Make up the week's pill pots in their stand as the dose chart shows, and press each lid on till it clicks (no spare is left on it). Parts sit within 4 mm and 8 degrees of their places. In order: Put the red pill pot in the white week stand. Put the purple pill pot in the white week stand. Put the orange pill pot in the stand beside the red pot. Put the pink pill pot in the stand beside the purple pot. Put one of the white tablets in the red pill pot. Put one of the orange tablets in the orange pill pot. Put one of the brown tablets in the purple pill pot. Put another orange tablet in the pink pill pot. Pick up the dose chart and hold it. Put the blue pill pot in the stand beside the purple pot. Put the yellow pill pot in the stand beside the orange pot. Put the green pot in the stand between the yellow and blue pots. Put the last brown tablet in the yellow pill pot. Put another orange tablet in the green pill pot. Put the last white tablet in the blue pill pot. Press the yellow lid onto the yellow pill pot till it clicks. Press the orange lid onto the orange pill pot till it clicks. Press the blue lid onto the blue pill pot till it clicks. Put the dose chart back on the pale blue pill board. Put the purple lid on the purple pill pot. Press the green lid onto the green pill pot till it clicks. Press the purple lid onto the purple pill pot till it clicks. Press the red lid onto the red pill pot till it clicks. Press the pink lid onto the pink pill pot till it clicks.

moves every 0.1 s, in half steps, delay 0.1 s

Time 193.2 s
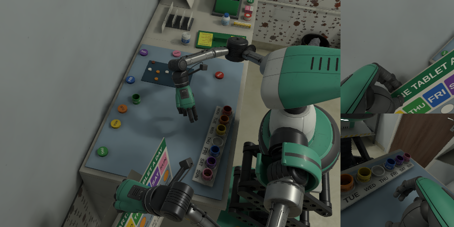C552 R529771459522598502508500400050t515515624i523579625m506579625r490540566l479539560e581741526 L481702330487599506589515457000t514461624i523447625m506448625r490457556l478458551e567714297

R443498529501538508500e510490509
R443498529501538508500
R444498529501538508500
R444496527501540508500
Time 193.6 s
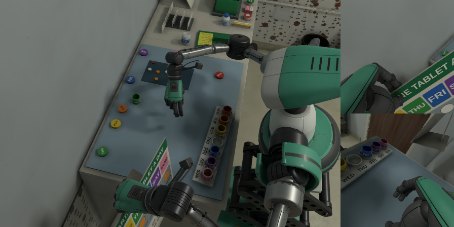C552 R516771465517599497480501402050t515515624i523579625m506579625r490540566l479539560e583739528 L481702330487599506589515457000t514461624i523447625m506447625r490457556l478458551e567714297

R442498528503540508500
R442498528505538507500
R442498528505538509500
R440498528505538509500
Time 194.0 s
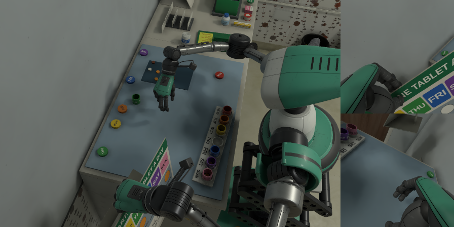C552 R505771471512599495456501410050t515515624i523579625m506579625r490540566l479539560e583739528 L481702330487599506589515457000t514461624i523447625m506447625r490457556l478458551e567714297

R439498531505538507500e490488495
R436498530505538507500e487486494
R433500531505538507500
R429502532506538506500
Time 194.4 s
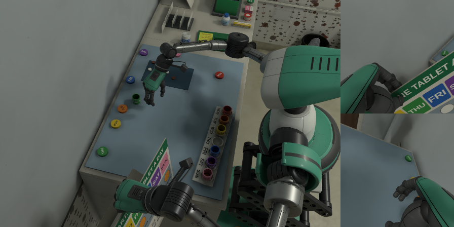C552 R490771478505600496430501428050t515515624i523579625m506579625r490540566l479539560e581736527 L481702330487599506589514457000t514461624i523447625m506447625r490457556l478458551e567714297

R424502536506538506500
R421506535506534506500
R432512529506526504500
R445512524505520502500
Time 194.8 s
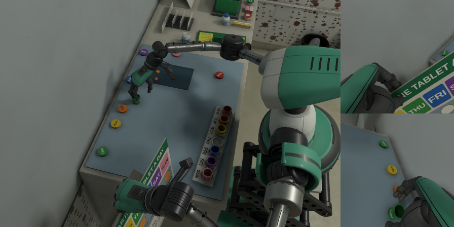C552 R474772486501600499414501448050t515515624i523579625m506579625r490540566l479539560e574735522 L481702330487599506589515457000t514461624i523447625m506447625r490457556l478458551e567714297

R469508514
hold
R502500499501500502500
hold
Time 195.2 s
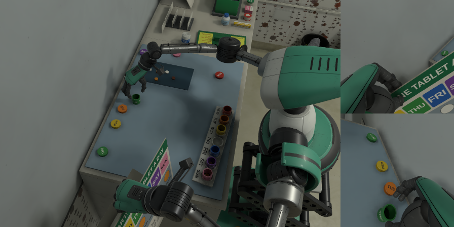C552 R468773488501600500411501454050t515515624i523579625m506579625r490540566l479539560e570735518 L481702330487599506589514457000t514461624i523447625m506447625r490457556l478458551e567714297

R501504502
R497522503501500502500
R496542506e501510497
R498546505
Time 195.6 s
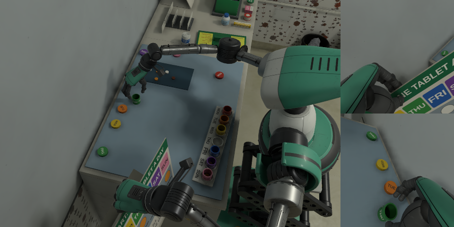C552 R468776489500600500411500454050t515515624i523579625m506579625r490540566l479539560e570736518 L481702330487599506589515457000t514461624i523447625m506447625r490457556l478458551e567714297

R499538503t500503500i500497500m500497500 Lt501489496i499506497m499506497
R502524499t500509500i500492500m500491500
R500510500t500502500i500499500m500499500
Rt500509499i500496500m500496499r500500499l500500499
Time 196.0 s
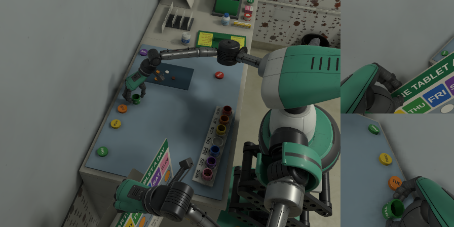C552 R467783489500600500411500454040t515520625i523574626m506574626r490540566l479539560e570738517 L481702330487599506589514457000t514461624i524447625m505447625r490457556l478458551e567714297

Rt500503500i500495500m500495500r500500501l501500500
Rt500504500m500495500
Rt500499500i500499500m499500500r500500501
Rt501509498i500498499m500498499r500500498l500500499
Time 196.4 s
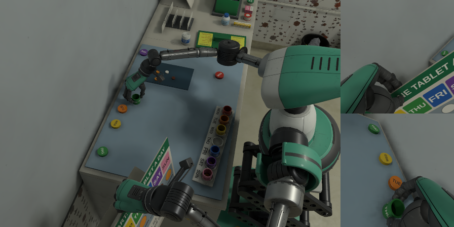C552 R467784489500600500411500454034t515522625i524571626m506571626r490540566l479539560e570738517 L481702330487599506589515457000t514461624i524447625m505447625r490457556l478458551e567714297

Rt501517496i499494498m500495498r500500497l500500497
Rt502520495i499491498m500492497r500500497
Rt501517496m500491497r500500497l501500497
Rt501518495i499489498m500490497r500500497
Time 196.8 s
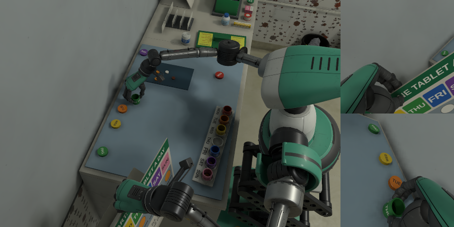C552 R467784489500600500411500454031t515526624i524571625m506571625r490540563l479539557e570738517 L481702330487599506589514457000t514461624i524447625m505447625r490457556l478458551e567714297

Rr500500497l501501498
R503494501t502517496i499490498r500500497l500500498
R502474499500496500500t502516496i499491498m500492498l500500498
R506450498500492500500t502515496i499492498r500501497l500500498
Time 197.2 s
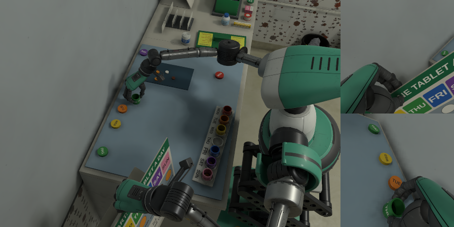C552 R467783489500600500411500454030t515525624i524570625m506570625r490540560l479539554e570738517 L481702330487599506589514457000t514461624i524447625m505447625r490457556l478458551e567714297

R520430486500482500500t501514496m500493498l500501498
R542422474500474500500t501513497i499493499m500494498
R562444460500466500500t501512497r499501499l500501499
R575470455500462500500l500501499e531496531
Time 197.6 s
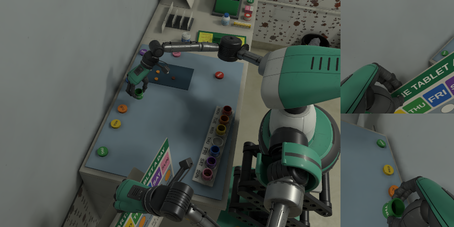C552 R473769485499600501419500442031t515525624i524570625m506570625r491541557l479540552e571734519 L481702330487599506589514457000t514461624i524447625m505447625r490457556l478458551e567714297

R578490452499460498500i498494498r500501499e529504528
R575496454499460498500r500501499l500501499e525506523
R571500455499460498500
R569500456497460499500t501513497i499493499r500501499
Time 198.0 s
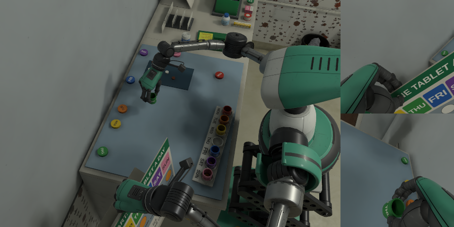C552 R489767476499600501438500421031t515525624i523570625m506570625r490542556l478542551e578735525 L481702330487599506589514457000t514461624i524447625m505447625r490457556l478458551e567714297

R568500458497460499500t501515497i499492499m500493498
R566500459499460498500t502516496
R564500460499460498500t502515496
R562500460499460498500t501514497
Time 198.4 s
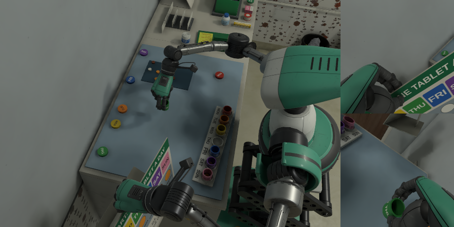C552 R502767467499600501463500407031t516525624i524570626m506570625r490543556l478542550e581737527 L481702330487599506589515457000t514461624i524447625m505447625r490457556l478458551e567714297

R562500460499460498500t501513497i499493498m500494498e503502501
R564500460499460498500t500512497
R565500461499460498500m500495498
R565500461499462498500
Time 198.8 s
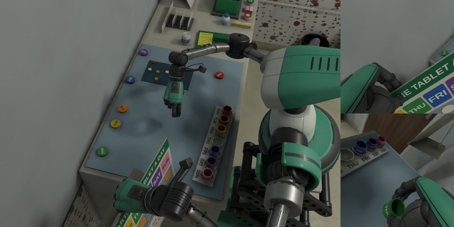C552 R515767458499600500491500400031t516525624i524570625m506570625r490543556l478542550e582738528 L481702330487599506589514457000t514461624i524447625m505447625r490457556l478458551e567714297

R564500460499462498500t501513497m500494498
R564500460499460498500t501514497
R568498458499460498500t502515496e490502491
R571498455499462498500e488500491
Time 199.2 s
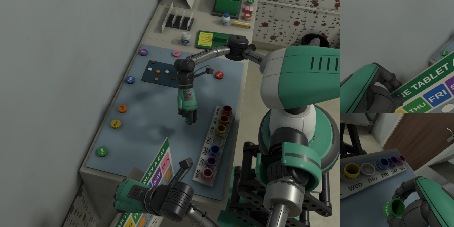C552 R529767450499600500520500402031t515525624i524570625m506570625r490543556l478542550e581740527 L481702330487599506589514457000t514461624i524447625m505447625r490457556l478458551e567714297

R575500454500462500500
R578502450500462500500
R580502450500464500500t501515496i499491498m499493498
R578506452499468498500
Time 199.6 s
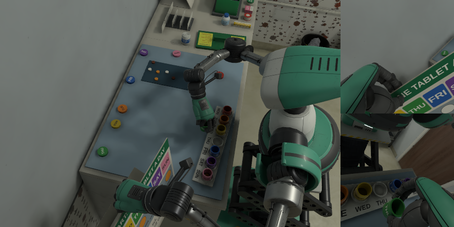C552 R544768439499600500546501411031t516525624i524571625m506570625r490543556l478542550e578741524 L481702330487599506589514457000t514461624i524447625m505447625r490457556l478458551e567714297

R567512461499476498500
R550516469499484498500e491506488
R528512483499492498500
hold
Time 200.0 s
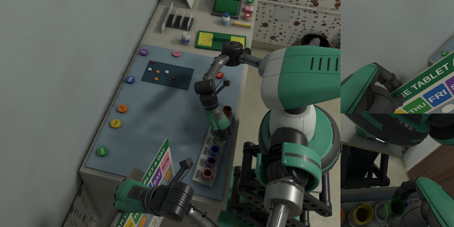C552 R556770432500600500559500419031t516525624i524571625m505570625r490543556l478542550e575743521 L481702330487599506589515457000t514461624i524447625m505447625r490457556l478458551e567714297

hold
R500498500
R500500500
R498514501
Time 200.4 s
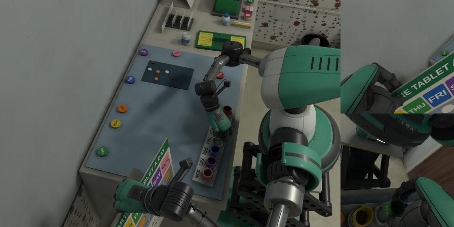C552 R557771431500600500560500420031t516525624i524571625m505570625r490543556l478542550e575743521 L481702330487599506589514457000t514461624i524447625m505447625r490457556l478458551e567714297

R496530501
R496534501
R499528503t500515496m501493498
R501522502
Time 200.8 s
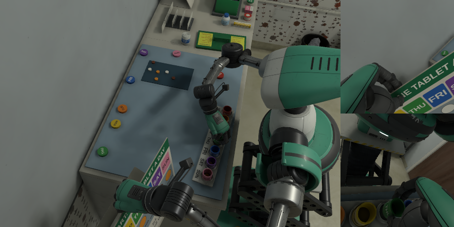C552 R557776432500600500560500420031t516525624i524571625m505570625r490543556l478542550e576745521 L481702330487599506589514457000t514461624i524447625m505447625r490457556l478458551e567714297

R500518500
R500514500
R502510499
R503508501
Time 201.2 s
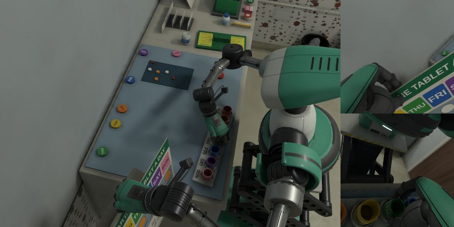C552 R556780432500600500560500420031t515525624i524571625m506571625r490543556l478542550e577747521 L481702330487599506589515457000t514461624i524447625m505447625r490457556l478458551e567714297

Rt500511498i499494499m500495499
R500502500t500504500i500498500m500498500
Rt500499500i500501500m500501500
Ri500501500
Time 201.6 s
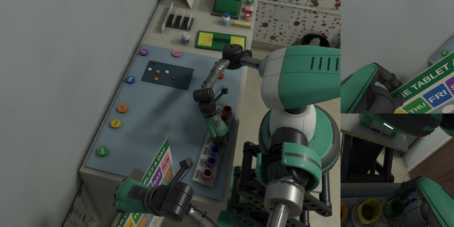C552 R557781432500600500560500420032t515525624i524571625m506571625r490543556l478542550e577748521 L481702330487599506589515457000t514461624i524447625m505447625r490457556l478458551e567714297

Rt500499500i500502500m500502500
Rt500498500i500502500m500502500
Rt500494500i500505500m500505500r500499502l500499501
Rr500497503l501497503
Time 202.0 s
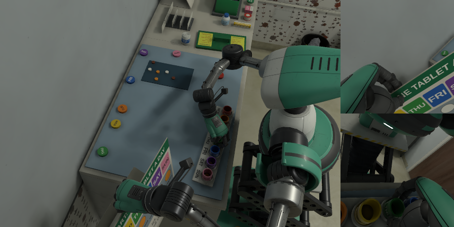C552 R556781432500600500560500420037t515522624i524574625m506574625r490543556l478542551e577748521 L481702330487599506589514457000t514461624i524447625m505447625r490457556l478458551e567714297

Rr500498506l500499504
Rt500498500r500499504l500499503
Rl500500505
Rr500501504
